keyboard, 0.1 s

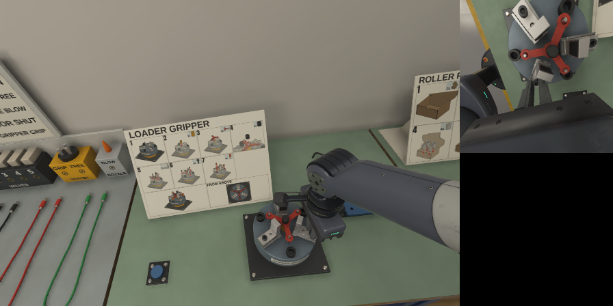R 146 551 246, 0 100 0, -20 0 98, 12. Base. Camera 683, -7 72 69, 100 10 0

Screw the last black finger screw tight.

> e1 x12
